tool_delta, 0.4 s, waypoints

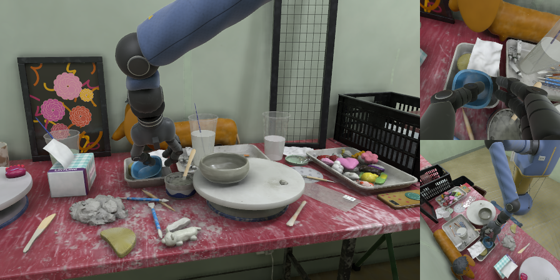R -145 333 850, -2 80 60, 96 -16 24, 21, tips 0 -22 176, 15 21 177, -15 21 177. Camera 409, 0 31 95, 100 0 0

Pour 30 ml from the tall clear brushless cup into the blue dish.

R496502513500500500505t500497501i500502501m500502501
